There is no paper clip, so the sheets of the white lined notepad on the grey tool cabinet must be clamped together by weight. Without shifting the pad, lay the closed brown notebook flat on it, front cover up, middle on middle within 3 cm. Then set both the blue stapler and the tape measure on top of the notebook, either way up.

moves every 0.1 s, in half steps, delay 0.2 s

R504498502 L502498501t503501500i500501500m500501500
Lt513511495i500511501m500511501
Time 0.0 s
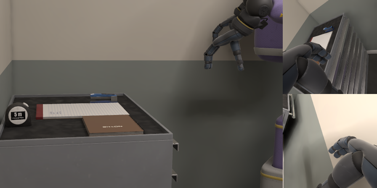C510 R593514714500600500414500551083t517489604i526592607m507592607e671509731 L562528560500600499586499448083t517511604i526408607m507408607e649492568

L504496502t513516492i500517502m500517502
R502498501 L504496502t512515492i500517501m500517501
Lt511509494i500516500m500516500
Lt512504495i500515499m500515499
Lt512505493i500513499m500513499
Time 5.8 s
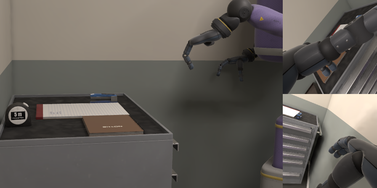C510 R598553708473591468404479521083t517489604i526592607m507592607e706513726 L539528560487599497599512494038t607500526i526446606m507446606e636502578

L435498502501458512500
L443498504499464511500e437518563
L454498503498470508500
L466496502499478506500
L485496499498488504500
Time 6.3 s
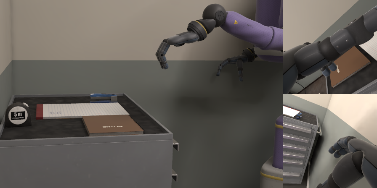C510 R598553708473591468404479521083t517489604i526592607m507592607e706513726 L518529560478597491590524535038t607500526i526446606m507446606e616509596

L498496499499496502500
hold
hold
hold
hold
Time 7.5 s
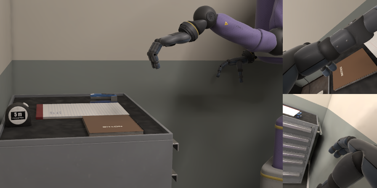C510 R598554708473591468404479521083t517489604i526592607m507592607e706515726 L514529560477597489587526542038t607500526i526446606m507446606e613511598

R504518502e500520500 Le495518496
R502520501e500524500 Le494520495
R502522501e500526500 Le494522495
R502524501e501528498 Le492524494
R504526502e501528498 L504494500e492526494
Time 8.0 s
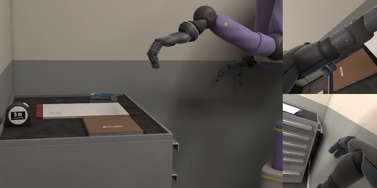C510 R598560708473591468404479521083t517489604i526592607m507592607e706521726 L514529560477597489587526542038t607500526i526446606m507446606e611516597

R504528500e503530499 Le490526493
R504530500e502532501 Le488528492
R503532499e500534500 Le488530492
R502534501e500536500 Le486530491
R502536501e500538500 Le485530491
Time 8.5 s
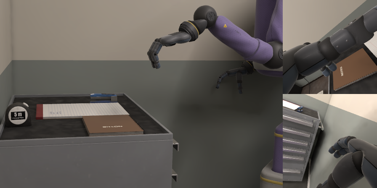C510 R598568708473591468404479521083t517489604i526592607m507592607e706528725 L514528560477597489587526542038t607500526i526446606m507446606e610522596

R504536502e501540498 Le483532490
R504538502e501540498 Le484532488
R502540501e500540500 Le482530487
R503540499e500540500 Le481530489
R503540499e500540500 Le481530489
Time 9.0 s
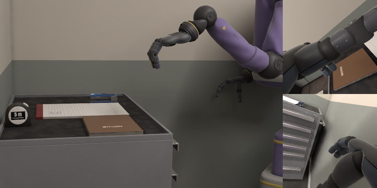C510 R598579708473591468404479521083t517489604i526592607m507592607e706540725 L514528560477597488587526542038t607500526i526446606m507446606e605532592

R504542502e500540500 Le479530488
R504544502e500542500 L504496500e479528488
R504546502e500542500 Le477528487
R503546499e500542500 Le477528487
R503544499e500542500 Le477526487
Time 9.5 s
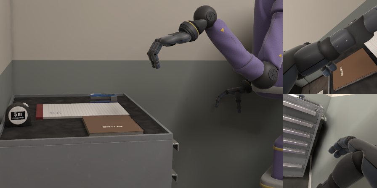C510 R598592708473591468404479521083t517489604i526592607m507592607e706551725 L514528560477597489587526542038t607500526i526446606m507446606e599540589

R502538501e500540500 Le477524487
R502536501e500540500 Le477524487
R504538502e500540500 Le476524486
R504540500e500542500 Le476522486
R502542501e500542500 L503496499e476522486
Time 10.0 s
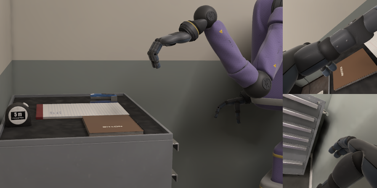C510 R598602708473591468404479521083t517489604i526592607m507592607e706560725 L514528560477597489587526542038t607500526i526446606m507446606e594546587

R502542501e498542499 Le475520488
R502538501e501540498 Le475520488
R503538499e501540498 Le476518486
R503540499e500540500 Le476518486
R503540499e500540500 L504498502e477518487
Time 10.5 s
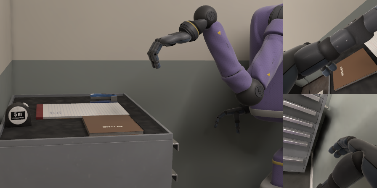C510 R598614708473591468404479521083t517489604i526592607m507592607e706571725 L514528560477597489587526542038t607500526i526446606m507446606e588551583

R502538501e500540500 Le477516487
R502540501e500540500 Le475514488
R502540501e500540500 Le475514488
R504540502e500540500 L503498499e477514487
R504538502e500540500 Le477512487
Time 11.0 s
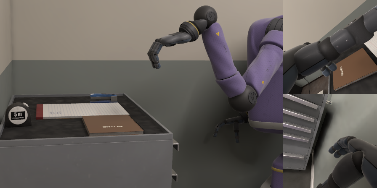C510 R598625708473591468404479521083t517489604i526592607m507592607e706582725 L514528560477597489587526542038t607500526i526446606m507446606e582556580

R502538501e498540499 Le477510487
R502536501e498540499 Le477510487
R502534501e499540497 Le479510488
R503532499e501540498 Le479508488
R503530499e498536499 Le484506486
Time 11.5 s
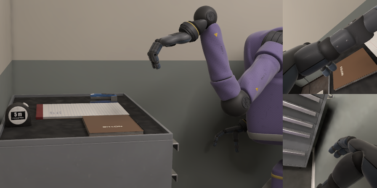C510 R599636708473591468404479521083t517489604i526592607m507592607e706593725 L514528560477597489587526542038t607500526i526446606m507446606e575559576

R502528501e498532499 L504498500e492504483
R502526501e498528499 Le501502478
R502526501e497524501 Le507498477
R503524499e497522501 Le506498478
R502522501e498520499 Le504498482
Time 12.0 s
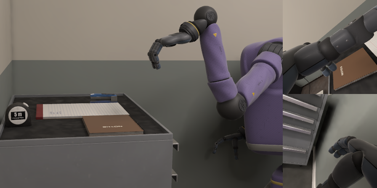C510 R599644708473591468404479521083t517489604i526592607m507592607e706602725 L514528560477597489587526542038t607500526i526446606m507446606e572561572

R502518501e498520499 Le504500486
R502514501e498516499 Le503498488
R503514499e500514500 L503498499e502500490
R503512499e498512499 Le502500492
R502510501e498510499
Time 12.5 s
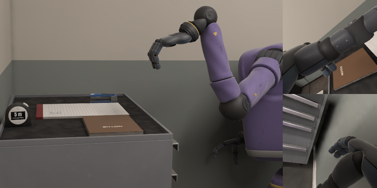C510 R599650708473591468404479521083t517489604i526592607m507592607e706607725 L514528560477597489587526542038t607500526i526446606m507446606e574560567

R502506501e498508499 L504498502
R502504501e497506501
hold
hold
hold
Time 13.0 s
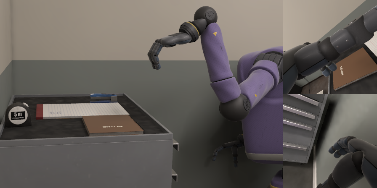C510 R599652708473591468404479521083t517489604i526592607m507592607e706610725 L514529560477597489587526542038t607500526i526446606m507446606e573560566

E476500
hold
hold
hold
hold
hold
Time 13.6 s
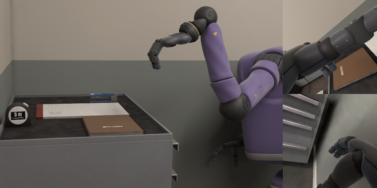C510 R599653708473591468404479521083t517489604i526592607m507592607e706610725 L514529560477597489587526542038t607500526i526446606m507446606e573560566

L485514490498506506500
L465532480497512509500
L448550472495516513500e515548512
L441556470494518517500
L433560467494518517500
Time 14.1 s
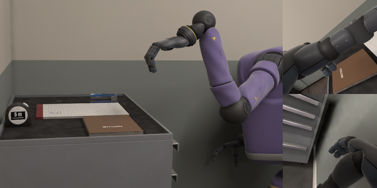C510 R599653708473591468404479521083t517489604i526592607m507592607e706610725 L510532558473596489588529538038t607500526i526446606m507446606e574564567

L429560467494518517500
L426556470495512513500
L425550477497506508500
L434540482
L447530487499502502500
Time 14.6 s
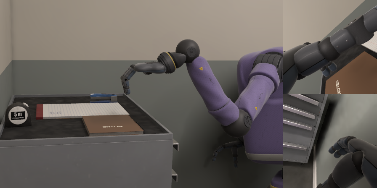C510 R599653708473591468404479521083t517489604i526592607m507592607e706610725 L491549549459591489588542523038t607500526i526446606m507446606e576574571

L470514493
L492502499
hold
hold
L482504496
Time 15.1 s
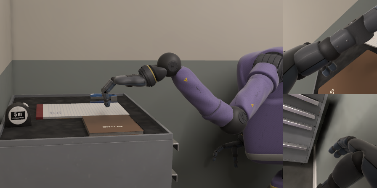C510 R599653708473591468404479521083t517489604i526592607m507592607e706610725 L479556546458590490588544521038t607500526i526446606m507446606e574572572

L462510492499500502500
L448514489
L443516487
L445520488499500502500
L450522490499500504500
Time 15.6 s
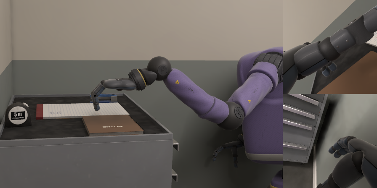C510 R599653708473591468404479521083t517489604i526592607m507592607e706610725 L470559544457590489587544521038t607500526i526446606m507446606e571569572

L464522493
L481520495
L494512498
hold
hold
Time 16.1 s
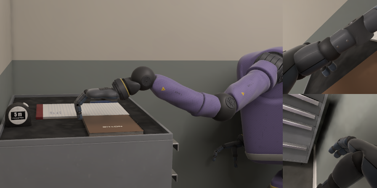C510 R598653708473591468404479521083t517489604i526592607m507592607e706610725 L460566541456589489587545521038t607500526i526446606m507446606e565562574

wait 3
L504500501
L504506501
L504508501
L504508501
L504508501
